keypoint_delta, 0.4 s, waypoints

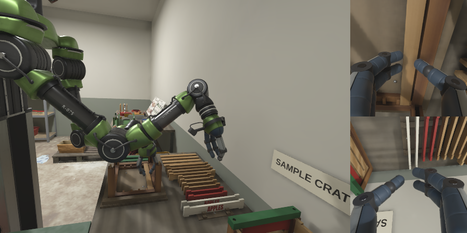R 165 240 580, 27 96 12, -29 -4 96, 12, tips 0 -15 145, 12 14 146, -12 14 146. L -117 446 811, 2 100 1, 97 -2 25, 17, tips 0 17 145, 12 -17 146, -12 -17 146. Base. Camera 490, 1 18 98, 100 -6 0

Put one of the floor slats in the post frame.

R500500500502501496499500504t500500500i500500500m500500500 L503472499502500510496500500t500501500m500500500 B500500500
